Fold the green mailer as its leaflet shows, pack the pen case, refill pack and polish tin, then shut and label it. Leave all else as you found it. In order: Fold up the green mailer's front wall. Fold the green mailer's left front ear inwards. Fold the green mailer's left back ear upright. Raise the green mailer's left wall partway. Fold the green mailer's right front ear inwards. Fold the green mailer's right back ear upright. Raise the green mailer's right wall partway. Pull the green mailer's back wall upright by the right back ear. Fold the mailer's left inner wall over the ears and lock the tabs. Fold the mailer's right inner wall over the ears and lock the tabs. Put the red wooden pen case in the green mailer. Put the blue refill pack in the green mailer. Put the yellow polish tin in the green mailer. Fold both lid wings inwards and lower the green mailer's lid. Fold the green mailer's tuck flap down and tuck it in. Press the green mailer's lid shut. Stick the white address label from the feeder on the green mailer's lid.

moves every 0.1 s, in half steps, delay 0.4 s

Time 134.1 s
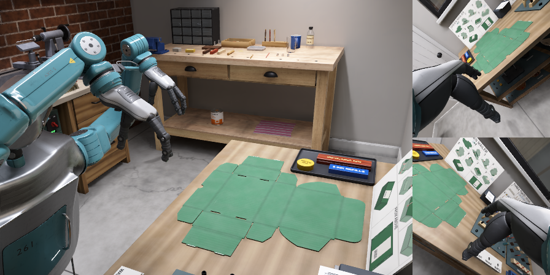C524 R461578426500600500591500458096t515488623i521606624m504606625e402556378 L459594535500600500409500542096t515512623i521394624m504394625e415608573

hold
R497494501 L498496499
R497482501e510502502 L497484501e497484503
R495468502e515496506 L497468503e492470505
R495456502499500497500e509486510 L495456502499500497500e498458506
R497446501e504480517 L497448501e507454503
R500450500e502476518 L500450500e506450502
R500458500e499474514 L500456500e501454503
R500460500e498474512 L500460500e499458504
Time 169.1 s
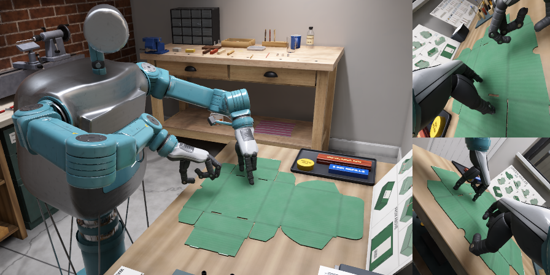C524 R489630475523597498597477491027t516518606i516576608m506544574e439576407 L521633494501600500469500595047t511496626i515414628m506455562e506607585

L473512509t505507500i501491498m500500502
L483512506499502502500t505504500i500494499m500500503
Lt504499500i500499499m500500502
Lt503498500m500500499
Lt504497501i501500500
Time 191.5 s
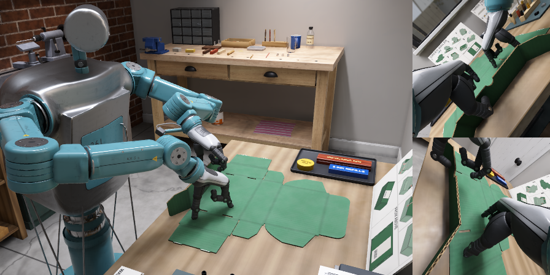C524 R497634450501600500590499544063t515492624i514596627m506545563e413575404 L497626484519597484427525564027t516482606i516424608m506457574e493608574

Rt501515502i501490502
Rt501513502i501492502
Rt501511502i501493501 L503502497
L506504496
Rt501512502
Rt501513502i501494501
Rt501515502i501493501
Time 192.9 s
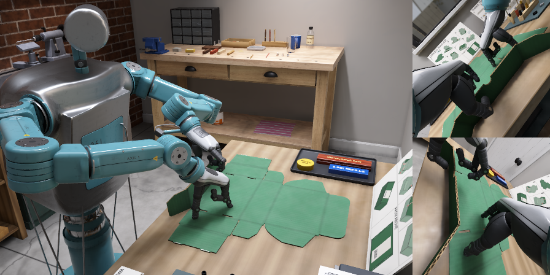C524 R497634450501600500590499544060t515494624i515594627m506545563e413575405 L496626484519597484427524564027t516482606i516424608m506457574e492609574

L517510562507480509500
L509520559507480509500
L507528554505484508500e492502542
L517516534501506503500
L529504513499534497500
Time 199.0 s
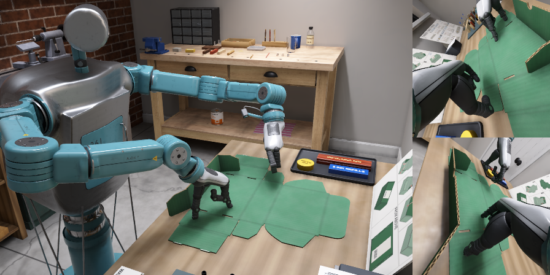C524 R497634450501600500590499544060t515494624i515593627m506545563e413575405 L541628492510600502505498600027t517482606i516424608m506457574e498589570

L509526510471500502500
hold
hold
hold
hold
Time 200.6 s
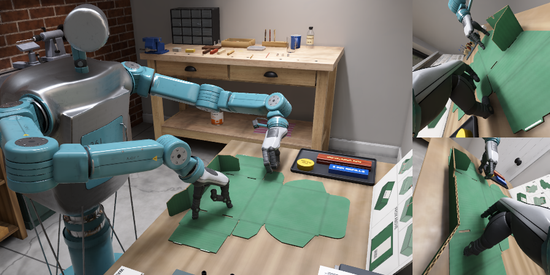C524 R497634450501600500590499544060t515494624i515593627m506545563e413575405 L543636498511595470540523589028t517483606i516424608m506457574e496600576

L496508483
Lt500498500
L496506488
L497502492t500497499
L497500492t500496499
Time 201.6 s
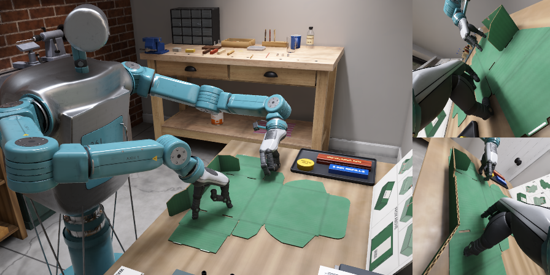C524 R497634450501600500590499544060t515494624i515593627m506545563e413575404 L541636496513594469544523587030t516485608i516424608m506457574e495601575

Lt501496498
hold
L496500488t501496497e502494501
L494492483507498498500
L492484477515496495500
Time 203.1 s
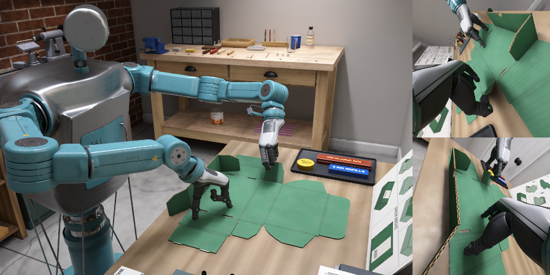C524 R497634450501600500590499544060t515494624i515593627m506545563e413575405 L541628494517598491532503595025t516480605i516424608m506457574e498590571

Lt499501500
Lt499501500
L503504497
L500512489502500501500
L495518481504500501500
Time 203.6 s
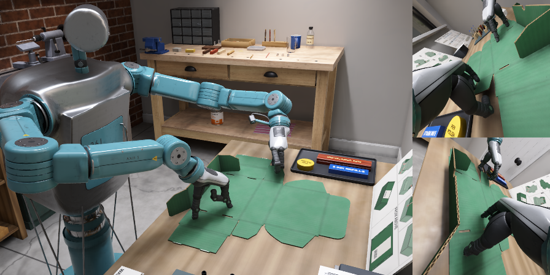C524 R497634450501600500590499544060t515494624i515593627m506545563e413575404 L544634498499598481506519598027t517482606i516424608m506457574e496598576

L492514476
L492504471501500498500
L497490475495500492500
L502476479489500485500
L501464477485500483500e502498522
L494458466484500485500
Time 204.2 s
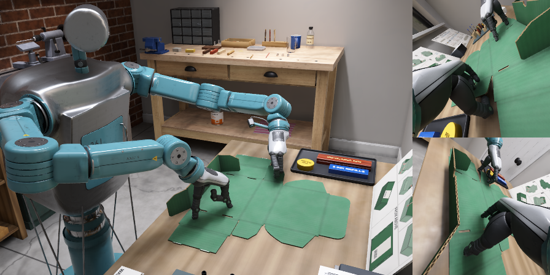C524 R497634450501600500590499544060t515494624i515593627m506545563e413575404 L543637494499598482506518598027t516483606i516424608m506457574e496598573

L487464456487500489500
L483474450492500493500
L481490445498500495500
L479506443503500499500
L480522447506500500500
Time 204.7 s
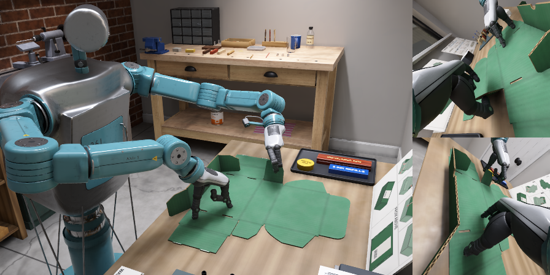C524 R497634450501600500590499544060t515494624i515593627m506545563e413575404 L542628486512595471509528596028t516483606i516424608m506457574e496598576

L483534455506500500500
L488538465506498500500
L492538476506498500500
L499526487
L503512497
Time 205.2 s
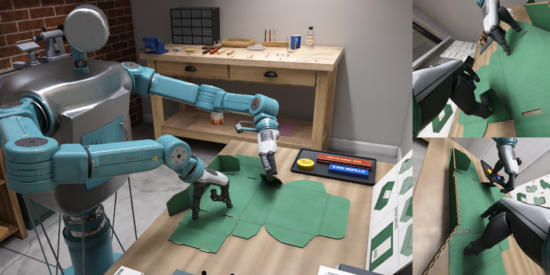C524 R497634450501600500590499544060t515494624i515593627m506545563e413575404 L536628472514595472510527596028t516483606i516424608m506457574e496598568

L509482514497502501500
L517458533494502500500e511484537
L525456551491502501500
L528474560491502501500
L528498560497500503500
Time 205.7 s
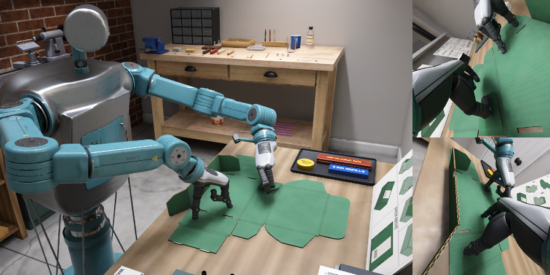C524 R497634450501600500590499544060t515494624i515593627m506545563e413575404 L534633469514596475509524597027t516483606i516424608m506457574e494599563

L524510559502500507500
L506494567503508508500
L486472580505516508500
L475474591507526509500
L473490597508536512500
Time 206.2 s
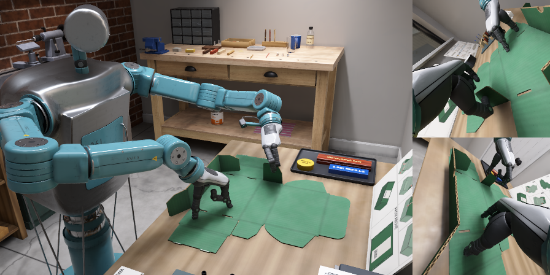C524 R497634450501600500590499544060t515494624i515593627m506545563e413575404 L540626483513594470510529595027t516483606i516424608m506457574e496598575

L473508597509538514500e496490539
L473524592508532514500
L476552579505520508500
L479574558505510504500
L488556532
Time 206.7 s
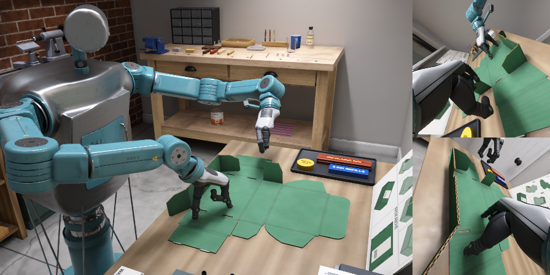C524 R497634450501600500590499544060t515494624i515593627m506545563e413575404 L535622507499596473528526592027t516483606i516424608m506457574e496597588

hold
L503504499
hold
L503504497
L503516499
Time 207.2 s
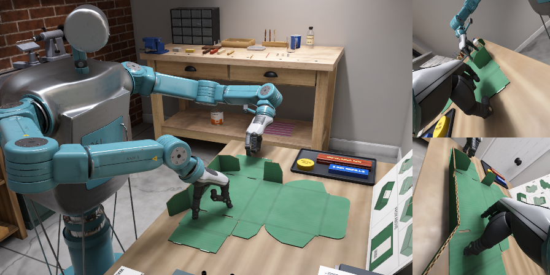C524 R497634450501600500590499544060t515494624i515593627m506545563e413575404 L529634523491597477539524589027t516483606i516424608m506457574e493601598

L501526498
L499522491
L498510484
L496508483
L495508485
L497508486
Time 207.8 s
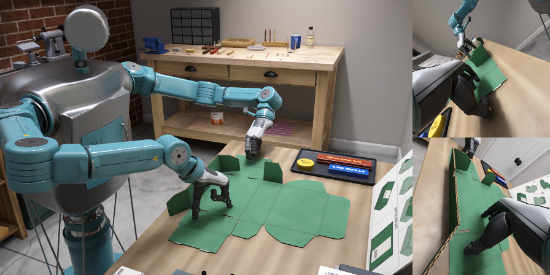C524 R497634450501600500590499544060t515494624i515593627m506545563e413575404 L529637523491597478539524589027t516482606i516424608m506457574e492602598

hold
L497504490
L498500493t500498499
L498496493t501497499
L499490491
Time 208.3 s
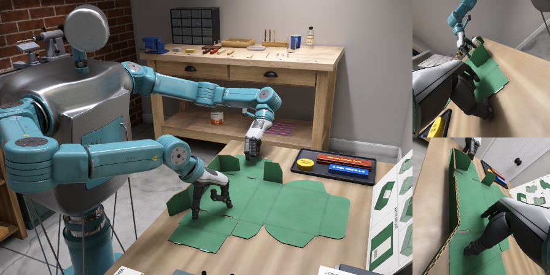C524 R497634450501600500590499544060t515494624i514593627m506545563e413575404 L529637521492597478538523589029t516484607i516424608m506457574e492602597

L497484490
L497478490496500499500t500496499
L496474488t500496498
L495472485496502500500
L496482488
hold
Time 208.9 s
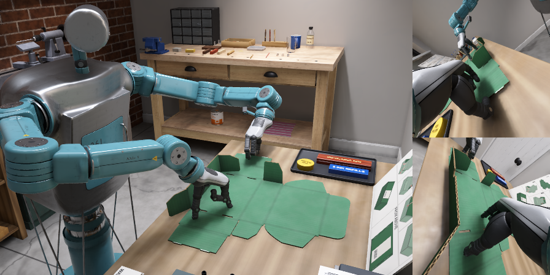C524 R497634450501600500590499544060t515494624i515593627m506545563e413575404 L528635521491597478539523589029t517484607i516424608m506457574e493602597

hold
hold
L496488488495500502500e501494503
L492474482490500503500t499498499e500492504
L491470479489500502500
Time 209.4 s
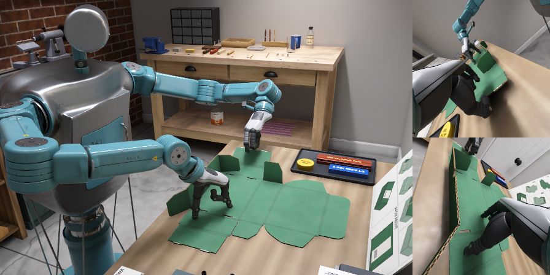C524 R497634450501600500590499544060t515494624i515593627m506545563e413575404 L528629520492597476539525588027t516482606i516424608m506457574e493600598

L490476475486500503500t500499500
L490494470480502503500t500501500
L489514468474502501500
L486522464478502502500t500502501
L487518463486500503500
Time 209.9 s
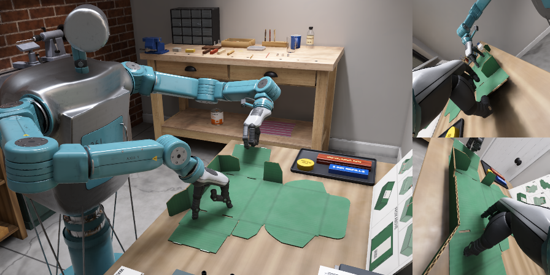C524 R497634450501600500590499544060t515494624i515593627m506545563e413575404 L527624518491595471539531587026t516481606i516424608m506457574e493599599

L489506463
L489494468500500500500
L489486468504500500500
L489482463507500498500
L487480461508500497500
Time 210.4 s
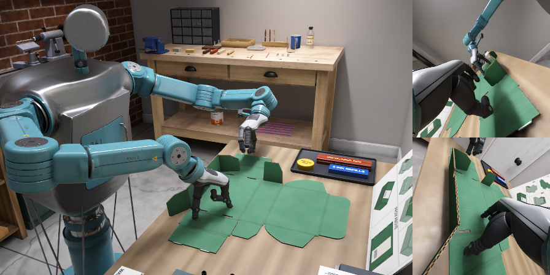C524 R497634450501600500590499544060t515494624i515593627m506545563e413575404 L523626509489588454539546580027t516482606i516424608m506457574e491606597

L486482460508500497500
L487486463508498497500e510480480
L491486469508498497500
L499472491505500498500
R495528496 L511456517
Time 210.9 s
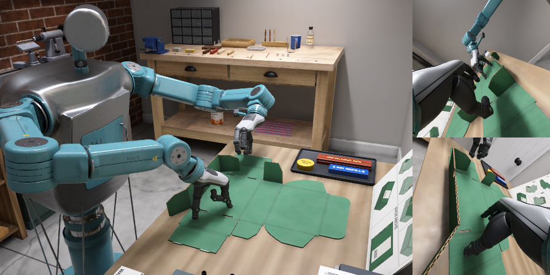C524 R497634450501600500590499544060t515494624i515593627m506545563e413575404 L519622500490590457540543581027t516482607i516424608m506457574e493604592

R491498495 L524448544
R490464492 L529446558
R494430493e487464495 L517436543504500500500
R493414495t500489498i500512497m500498512e488458498 L504434519507500498500
R494416493e491460501 L501458503505500498500
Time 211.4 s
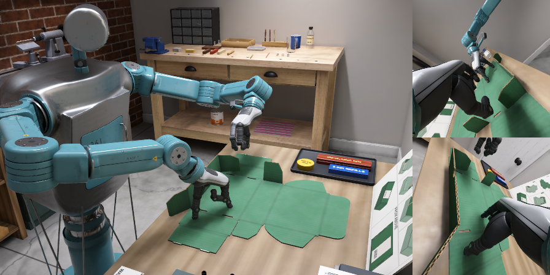C524 R497634450501600500590499544060t515494624i515594627m506545563e413575405 L517614496493592462540537584027t516482607i516424608m506457574e495599589

R494424493
R497454497
R500484500 L500502500
hold
R500502500
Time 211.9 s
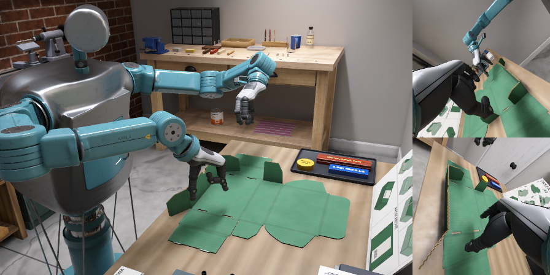C524 R495617448500600500590500544055t516498625i516593627m506543572e410567403 L521599505494593465540534585027t516482607i516424608m506457574e497590591

hold
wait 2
L499500502
hold
hold
L500502500
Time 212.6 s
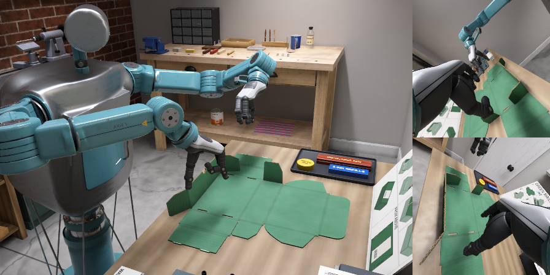C524 R494611448500600500590500544060t516494624i516595627m506543575e409564404 L521599505494594465540534585027t516482607i516424608m506457574e497590591

hold
R502516501 L507520516504500501500
R506544502500502500500 L518550541507498503500
R507566503500504500500 L527574562512498502500e492516531
R507572505500504500500 L531580568514500503500e490512531
R505566504500504500500 L528582560513500505500
R506558502500504500500 L522588547509500504500
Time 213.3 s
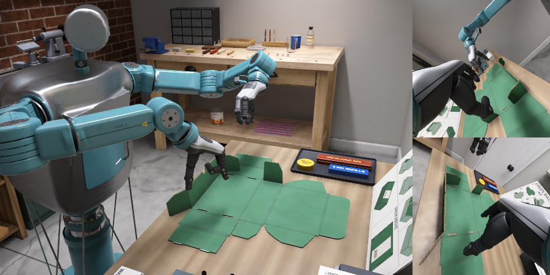C524 R494612448500600500590500544060t516494624i516595627m506543575e409565403 L521600506494594466540533585027t516482607i516424608m506457574e497591592

R504546500500504500500 L513588528508500501500
R502534501 L505578510
R502524501 L500562500
R502522501 L499546497
R500524500e502504501 L498528495
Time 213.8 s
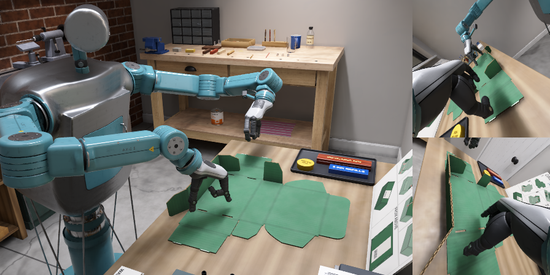C524 R496629449500600500591500541060t516494624i516595627m506543575e412572404 L529622522491597476539526589027t516482607i516424608m506457574e494596599

R498530499i499506498e504504501 L498512489
R498532499t500502501i500508497 L497506486
R497532497t500503501i500509496 L496506483
Rt501504501 L499502487499500502500
Ri501510495 L499494491497500503500
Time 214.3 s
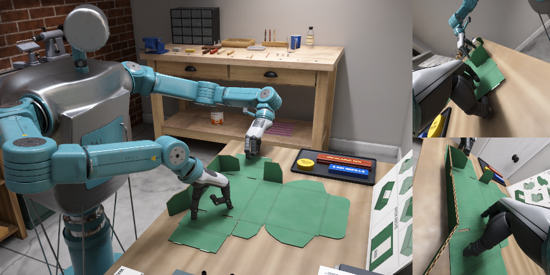C524 R497634449501600500592499540061t515492624i515594627m506543575e412574404 L529637523491597478539524589027t516482607i516424608m506457574e492602599

Rt501505501 L498486493490500503500
Rt502507502i501503500 L500476494483502504500t499499499
Ri500499502 L500478496483502506500e498498506
Rt502508502i500497502
Rt502508502i500496502 L500498494t500499499
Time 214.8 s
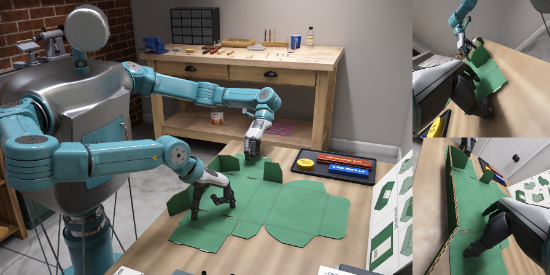C524 R497634450501600500592499540066t514491623i515601624m506543575e413574404 L528636521490597477538525589028t516483607i516424608m506457574e492603598

Ri500496502
R503502499t502509502i500495502 L503502499
Ri500495502 Lt500499499
Rt502507501i500494501
Ri501496501
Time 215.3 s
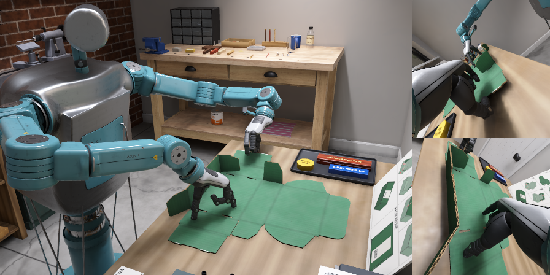C524 R497634450500600500591500540066t514492624i515603624m506543575e413574405 L528632521488594468538534586028t516483607i516424608m506457574e492602599

R499506497500500500500
hold
R497516497t501503501 L497484492493500502500
R493530495 L493456484478500507500
R492538493t501502500 L490448477476500508500t501500500
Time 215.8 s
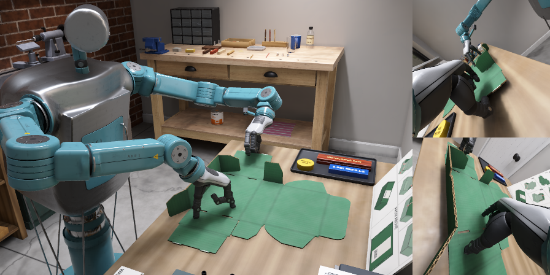C524 R497633450500600500592500540059t515497625i515599626m506543575e413573405 L528633521488594468538534586027t516482606i516424608m506457574e492603599

Rt501502500i500499500 L490460475483500504500
L488482470492500499500
R492538493i500499500 L484504464494500493500t501500500
Rt501501500 L484520459497502492500
L484524457500500496500
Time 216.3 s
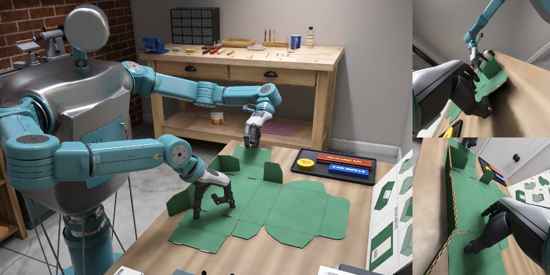C524 R497634450500600500591500540059t516496625i515598626m506543575e413574405 L527625519485589458537545581027t516482606i516424608m506457574e491603600

Rt500500501 L489516468
L496508483502500501500
Rt500499500
hold
Rt500498499i500499500 L501502496t499500500
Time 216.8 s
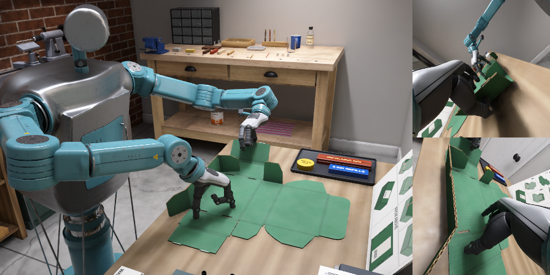C524 R497634449500600500591500541060t516496624i515599625m506543575e413574405 L523625510488588454539547579028t517483606i516424608m506457574e491606597

Rt500498499i499500500 L498498489
Rt500498499 L494494476
Rt500498499 L490488466503500499500e507488488
Rt500497499i501500500 L487482461505500498500
R493538491500502500500t501497500 L486478460508500497500
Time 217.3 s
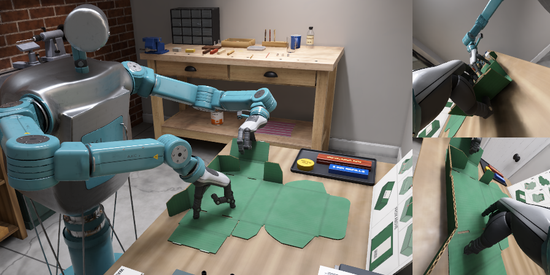C524 R497634450500600500591500540060t515496625i515599625m506543575e413574405 L522626508488588454539547579028t517483607i516424608m506457574e491606597

L483484455508500497500
Rt501497500i500501500 L483488455508500497500t500499500
L484494457510500497500
Rt501496499 L493486474
L503468497
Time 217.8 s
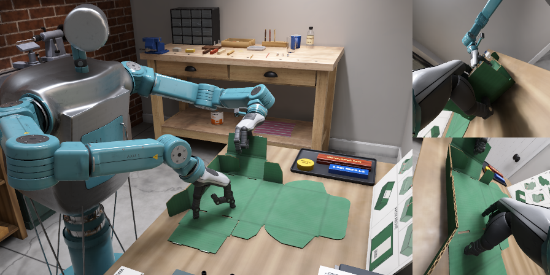C524 R497634450500600500592500540060t515496624i515598625m506543575e413574405 L519621501490590457540543581028t516483607i516424608m506457574e493603593

R489520489t501495499i500501500 L515448527500498500500t500499499
R489488489 L528440556
R493452491 L528438556503500499500e504460527
R494420493t499500500i500499500 L512432530505500498500e510452506
R492414493t499502501e484460496 L502442507507500498500
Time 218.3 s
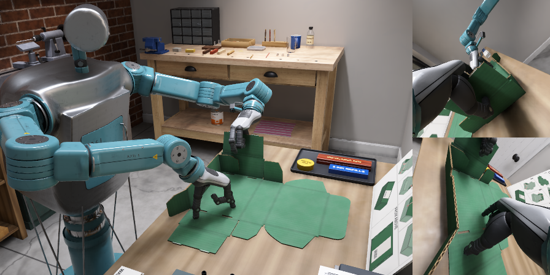C524 R497634450500600500592500540060t515495625i515599626m506543575e413574404 L516618494492592463541537584029t516483607i516424608m506456575e495599588

R494418493t499503501e489462500 L500476500504500500500
R497436497e493472502 Lt500501500
R498468499e496486500
Re498498499
R501504498
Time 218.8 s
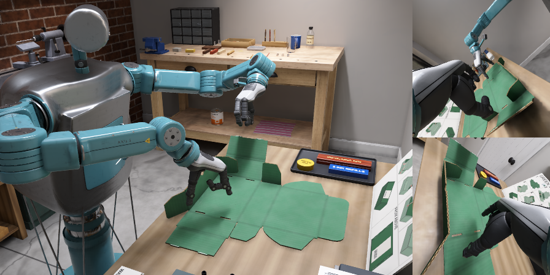C524 R495620447500600500592500540064t515492624i515599626m506543575e409568403 L521599504494594465540534585027t516482606i516424608m506457574e497589592

hold
L500500500 B502497501
B509489505
B515482508
B514482508
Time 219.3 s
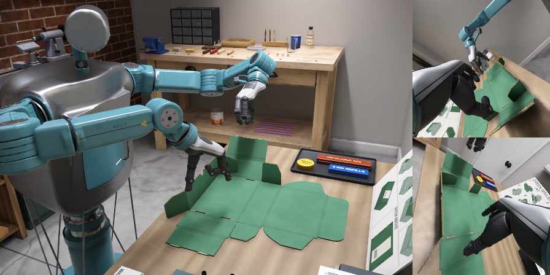C524 R494611447500600500592500540062t515494625i515599625m506543575e409564403 L521599504494594466540534585028t516483606i516424608m506457574e497589592

B507490504
hold
hold
hold
hold
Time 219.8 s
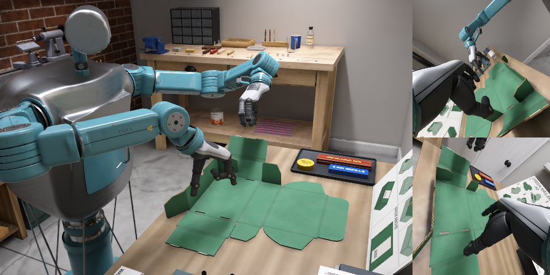C524 R498612441500600500591500541062t515494625i515599625m506543575e413564396 L524599499494594466539534586028t516483606i516424608m506457574e498589586

hold
hold
Lt500500501i499499502
Lt502505508i499493510
R500500500 L500500500t503514515i498482516
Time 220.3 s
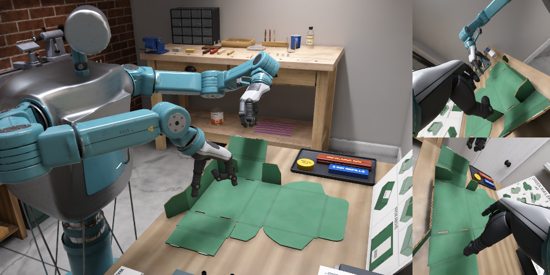C524 R498611441500600500591500542062t515494625i515599625m506543575e413564396 L523599499495594466538534586028t516483606i516424608m506457574e498589586

Lt499523515i499477513
Lt498523509i501483506
hold
Lt499507499i501495499
Lt499503499
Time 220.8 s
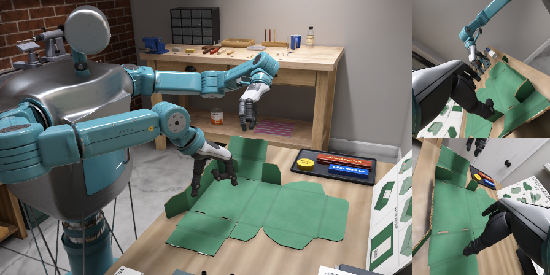C524 R498611441500600500591500542062t515494625i515599625m506543575e413564396 L523599499495594465538534586044t518492618i514410622m506457574e498589586

hold
Li500499500
hold
hold
hold
